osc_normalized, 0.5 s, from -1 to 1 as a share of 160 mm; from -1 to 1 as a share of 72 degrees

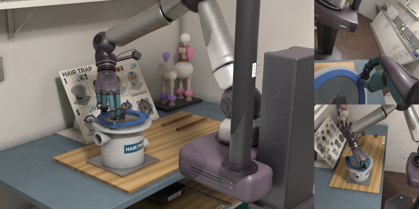R 442 156 214, 0 0 -100, -85 53 0, 23, tips 15 28 124, 24 66 125, 7 66 125, -10 42 56, -22 42 51. Base. Camera -712 1014 685, 71 -64 -29, -67 -74 0

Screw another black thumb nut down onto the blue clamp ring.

[0.002, 0.000, -0.025, 0.005, -0.002, 0.220, 0.84, 0.000, 0.000, 0.000, 0.000, 0.000, 0.000, 0.000, 0.000, 0.000, 0.000, 0.000, 0.000, 0.000, 0.000, 0.000, 0.000, 0.000, 0.000]
